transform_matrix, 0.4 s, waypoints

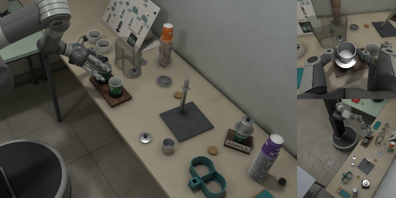R 594 -34 156, 80 -28 -53, -32 -95 1, 49, tips 0 -38 176, 30 109 170, 0 35 178, -30 108 170. Base. Camera 2 -1152 1217, 44 53 -73, 81 -58 6
matrix: 0.503 -0.318 0.804 0.594 -0.160 -0.948 -0.275 -0.034 0.850 0.010 -0.527 0.156; gripper: 0.049; thumb: 0.000 -0.038 0.176; index: 0.030 0.109 0.170; middle: 0.000 0.035 0.178; ring: -0.030 0.108 0.170
base: 0.000 0.000 0.000

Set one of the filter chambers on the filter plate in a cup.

matrix: 0.503 -0.317 0.804 0.594 -0.160 -0.948 -0.275 -0.034 0.850 0.010 -0.527 0.155; gripper: 0.050; thumb: 0.000 -0.039 0.176; middle: 0.000 0.036 0.178
